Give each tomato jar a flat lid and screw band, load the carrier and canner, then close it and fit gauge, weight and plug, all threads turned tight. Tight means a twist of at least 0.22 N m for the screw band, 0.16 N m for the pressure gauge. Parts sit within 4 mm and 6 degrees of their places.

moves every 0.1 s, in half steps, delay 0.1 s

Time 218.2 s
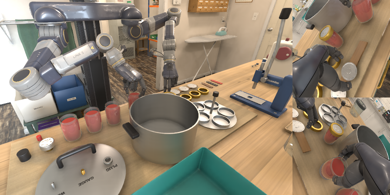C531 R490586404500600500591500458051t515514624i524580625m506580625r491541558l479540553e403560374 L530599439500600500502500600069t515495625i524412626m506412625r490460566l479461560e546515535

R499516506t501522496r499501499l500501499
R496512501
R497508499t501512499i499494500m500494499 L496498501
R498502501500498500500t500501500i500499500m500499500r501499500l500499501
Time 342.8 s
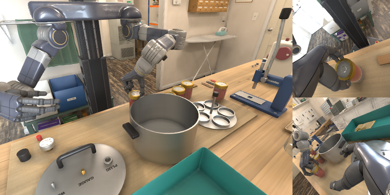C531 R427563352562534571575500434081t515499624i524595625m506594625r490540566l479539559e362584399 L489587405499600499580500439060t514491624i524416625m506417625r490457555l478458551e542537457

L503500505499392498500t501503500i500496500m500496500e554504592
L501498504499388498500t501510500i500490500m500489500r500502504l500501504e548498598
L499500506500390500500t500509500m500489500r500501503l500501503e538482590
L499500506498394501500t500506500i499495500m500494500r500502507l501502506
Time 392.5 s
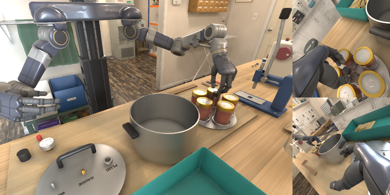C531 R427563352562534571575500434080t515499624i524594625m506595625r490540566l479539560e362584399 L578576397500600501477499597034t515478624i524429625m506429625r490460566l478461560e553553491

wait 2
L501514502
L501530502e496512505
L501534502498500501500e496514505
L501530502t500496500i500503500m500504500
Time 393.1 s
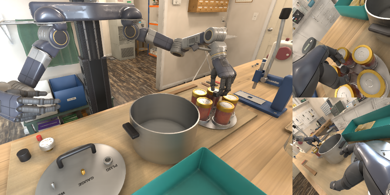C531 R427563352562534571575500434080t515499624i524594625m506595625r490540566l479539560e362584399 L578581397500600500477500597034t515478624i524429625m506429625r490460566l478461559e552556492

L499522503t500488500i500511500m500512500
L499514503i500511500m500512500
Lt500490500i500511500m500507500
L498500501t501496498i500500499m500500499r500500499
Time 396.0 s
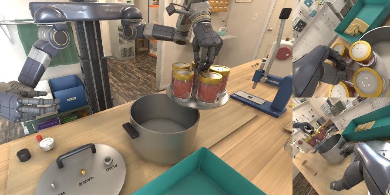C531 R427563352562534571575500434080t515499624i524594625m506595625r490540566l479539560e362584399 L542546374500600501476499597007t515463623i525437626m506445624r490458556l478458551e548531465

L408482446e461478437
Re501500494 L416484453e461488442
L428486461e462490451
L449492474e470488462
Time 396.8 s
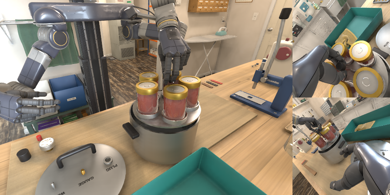C531 R427563351562534571575500434080t515499624i524594625m506595625r490540566l479539560e362584399 L518548358500600500476500597008t515463623i525438626m506444625r490458556l478458551e538528451

hold
hold
hold
L497482507
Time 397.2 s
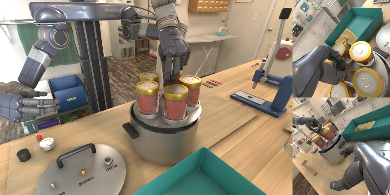C531 R427563351562534571575500434080t515499624i524594625m506595625r490540566l479539560e362584399 L518548358500600500476500597007t515463623i524438626m506444624r490458556l478458551e538528451

L498482508
L498482508
hold
hold
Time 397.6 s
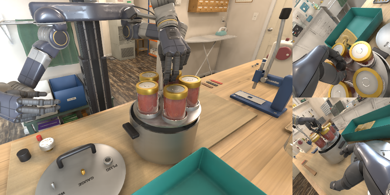C531 R427563351562534571575500434080t515499624i524594625m506595625r490540566l479539560e362584399 L517547358500600500476500597007t515463623i524438626m506444624r490458556l478458551e538528451

hold
L495490511497494499500
L490498514497490499500
L493506512
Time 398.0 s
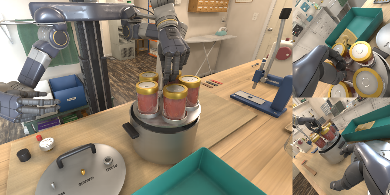C531 R427563351562534571575500434080t515499624i524594625m506595625r490540566l479539560e362584399 L517548359500600500473500596007t514463623i524438626m506444624r490458556l478458551e538529451

L498506508500496500500
L500506507
L499504506
L499498506
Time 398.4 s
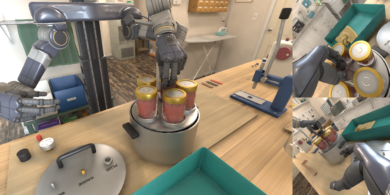C531 R427563351562534571575500434080t515499624i524594625m506595625r490540566l479539560e362584399 L516553359500600500471500596007t515463623i524437626m506445624r490458556l478458551e539532452

hold
hold
hold
hold
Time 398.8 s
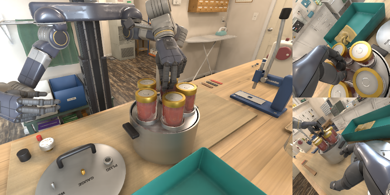C531 R427563351562534571575500434080t515499624i524594625m506595625r490540566l479539560e362584399 L516554359500600500471500596007t515463623i524437626m506444624r490458556l478458551e539532452

hold
L501482504
hold
hold
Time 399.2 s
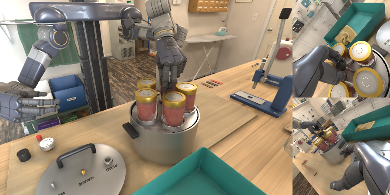C531 R427563351562534571575500434080t515499624i524594625m506595625r490540566l479539560e362584399 L516554359500600500471500596008t515463623i524438626m506444624r490458556l478458551e539532452

hold
L499510506e502504503
L499536506e504520507
L502552506e503530505
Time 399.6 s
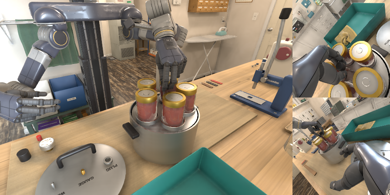C531 R427563352562534571575500434080t515499624i524594625m506595625r490540566l479539560e362584400 L516558359500600500471500596008t515463623i524438626m506444624r490458556l478458551e539535453

L502550503e502536506
L501550504e501538509
L501548504e500532507
L499542506e500526507
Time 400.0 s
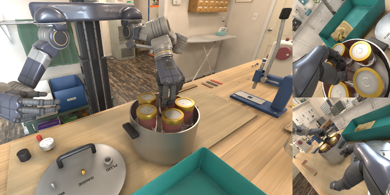C531 R427563351562534571575500434080t515499624i524594625m506595625r490540566l479539560e362584399 L517573359500600500471500596008t515463623i524437626m506444624r490458556l478458551e540543455

L498534504e499522506
L499520503e498518504
L501510504e499508503
L499502506e498506501
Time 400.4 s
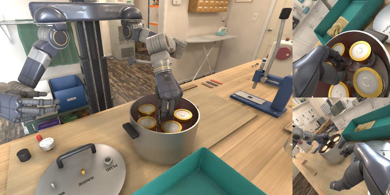C531 R427563351562534571575500434080t515499624i524594625m506595625r490540566l479539560e362584399 L517583359500600500471500596008t515463623i524438626m506444624r490458556l478458551e540548456

L498498504e498504501
Le499498498
Lt503480492i497515495m500509495r500499500
hold
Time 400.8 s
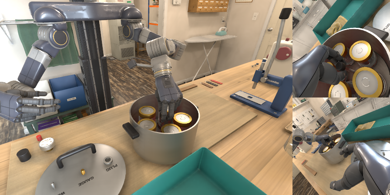C531 R427563352562534571575500434080t515499624i524594625m506595625r490540566l479539560e362584399 L517584359500600500471500596008t515463623i525438626m506443625r490458556l478458551e540549456

hold
R511514498473512503500t500492500i500508500m500508500 L499494506
R522530490448526506500t500488499i500511499m500512500 L499508506t502485495i498511497m499507497
R530540487434532513500i500509499 L499508506t501495498i499503499m500502499
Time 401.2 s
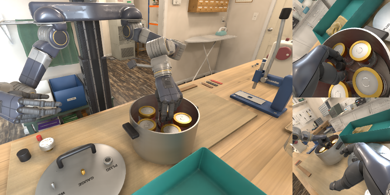C531 R429567350567547557569488429095t515492624i524602625m506602626r490540566l479539560e363588403 L517585359500600499471500596005t515462623i524439626m506445624r490457556l478458551e539549456

R534546487431536522500t500496499 L499504506500498500500t500502500i500498500m500498501
R539550486432538531500e522542558 L501502504t500504500i500496500m500495501
R540550485435536539500 Lt500505501i500496500m500495501
R538546484443534545500 Lt500505500i500495500m500495500
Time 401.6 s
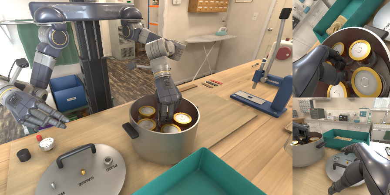C531 R437580344561579506555464425096t515488623i524606624m506606625r490540566l479539560e368597416 L517586359500600499470501595011t514465623i524436626m506441625r490457556l478458551e539550456

R536542486453532545500e525520527 Lt500510501i500493500m500489500r500502503l501502503
R534538487462530544500e522512514 L501482502t500509501r500503504l500501503e502484496
R531534489471526543500 L499452503t501507501i499497500m500493501r500502506l500501504e503470493
R519522492479518531500 L501430504t501504501l500501502e502460489
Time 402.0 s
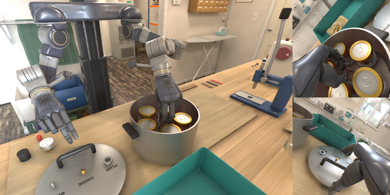C531 R444589339529591471551460424096t515488623i524606624m506606625r490540566l479539560e374600419 L517581359500600500470500595030t515474624i524429626m506431625r490460560l478459554e540547456

R505508497 L499422506l500500502
L510430529t500501500i500501500r500500502l500500502
L526448567500502500500r500500502
L543468597500504500500r500500502l501500502
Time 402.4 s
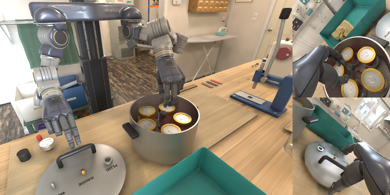C531 R444590338523591466551459424096t515488623i524606624m506606625r490540566l479539560e375601419 L520567366500600499470501596032t515476624i524430626m506430626r490460564l478460557e544541459

L548486612501504502500r500500502e548514593
L550494615501504502500e543516604
R499500503 L548498615503504501500l500501501
L547498613503504501500
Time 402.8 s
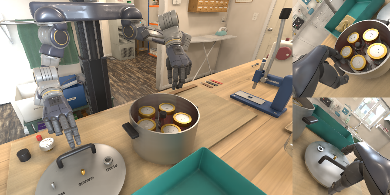C531 R444590338523591466551459424096t515488623i524606624m506606625r490540566l479539560e375600420 L530565390500600499473501596031t515476624i524430626m506430626r490460566l478460558e553545481

L547496613500506500500
L548496615500506500500l501500501e504524615
L549498616503504501500
L548496615503504501500
